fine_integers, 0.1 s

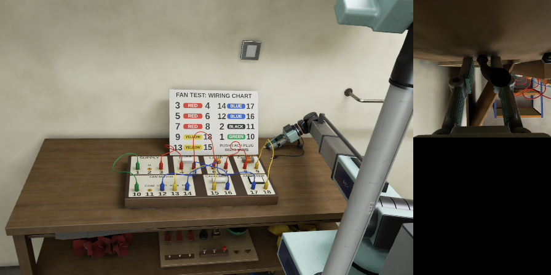R 881 -18 20, 1 81 -59, -100 1 0, 23. Base. Camera -560 622 884, 85 -18 -49, -16 -98 9
88097,-1793,1980,-16416,16628,8320,2330,0,0,0

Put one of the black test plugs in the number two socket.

88097,-1794,2085,-16416,16632,8315,29,1,0,0
